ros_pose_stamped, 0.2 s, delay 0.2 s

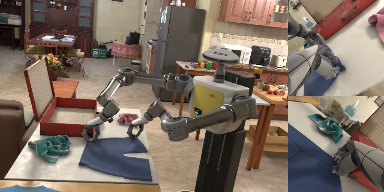R 679 -334 18, 0 0 -100, 88 -48 0, 18, tips 16 34 134, 25 68 135, 6 69 135, -11 68 131. L 404 -278 16, 0 0 -100, -87 49 0, 2, tips 18 -46 130, 24 -64 134, 7 -66 134, -11 -65 131. Base. Camera 1338 996 762, -58 -76 -29, -81 57 11
right_pose: {position: {x: 0.6789, y: -0.3343, z: 0.0177}, orientation: {x: 0.861, y: 0.508, z: 0.000, w: 0.002}}
right_gripper: {position: 0.0177}
right_thumb: {thumb_x: 0.0159, thumb_y: 0.0344, thumb_z: 0.1337}
right_index: {index_x: 0.0246, index_y: 0.0676, index_z: 0.1351}
right_middle: {middle_x: 0.0061, middle_y: 0.0691, middle_z: 0.1352}
right_ring: {ring_x: -0.0109, ring_y: 0.0683, ring_z: 0.1313}
left_pose: {position: {x: 0.4039, y: -0.2775, z: 0.0158}, orientation: {x: -0.506, y: 0.862, z: -0.002, w: 0.001}}
left_gripper: {position: 0.0023}
left_thumb: {thumb_x: 0.0182, thumb_y: -0.0465, thumb_z: 0.1301}
left_index: {index_x: 0.0240, index_y: -0.0636, index_z: 0.1336}
left_middle: {middle_x: 0.0066, middle_y: -0.0663, middle_z: 0.1339}
left_ring: {ring_x: -0.0109, ring_y: -0.0653, ring_z: 0.1313}
base: {forward: 0.0000, left: 0.0000, turn_left: 0.000}

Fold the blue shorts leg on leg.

right_pose: {position: {x: 0.6785, y: -0.3341, z: 0.0147}, orientation: {x: 0.861, y: 0.508, z: -0.001, w: 0.000}}
right_gripper: {position: 0.0000}
right_thumb: {thumb_x: 0.0205, thumb_y: 0.0701, thumb_z: 0.1189}
right_index: {index_x: 0.0220, index_y: 0.0474, index_z: 0.1280}
right_middle: {middle_x: 0.0061, middle_y: 0.0584, middle_z: 0.1313}
right_ring: {ring_x: -0.0109, ring_y: 0.0628, ring_z: 0.1313}
left_pose: {position: {x: 0.4039, y: -0.2776, z: 0.0144}, orientation: {x: -0.506, y: 0.862, z: -0.001, w: 0.000}}
left_gripper: {position: 0.0000}
left_thumb: {thumb_x: 0.0181, thumb_y: -0.0580, thumb_z: 0.1265}
left_index: {index_x: 0.0227, index_y: -0.0533, index_z: 0.1310}
left_middle: {middle_x: 0.0066, middle_y: -0.0597, middle_z: 0.1329}
left_ring: {ring_x: -0.0109, ring_y: -0.0612, ring_z: 0.1313}
base: {forward: -0.0001, left: 0.0000, turn_left: 0.000}
